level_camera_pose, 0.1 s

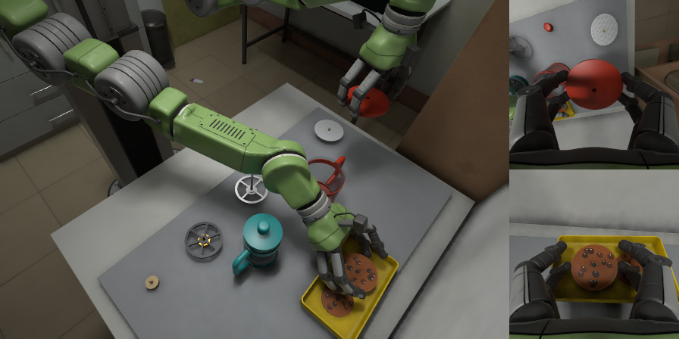R 223 552 168, 63 59 -51, -63 -1 -78, 75, tips 18 -48 147, 18 44 147, -18 46 146, -18 -46 147. L 240 387 462, 0 100 0, 86 0 51, 74, tips 18 46 147, 18 -44 147, -18 -46 147, -18 46 147. Base. Camera 600, 3 81 59, 100 -4 0
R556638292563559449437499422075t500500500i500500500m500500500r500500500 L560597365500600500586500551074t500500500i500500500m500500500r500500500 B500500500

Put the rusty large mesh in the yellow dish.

R556638292563559449437500422079i500504500m500501500r500498500 L560597365500600500586500551059t500493500i503509500m503513499r503488499
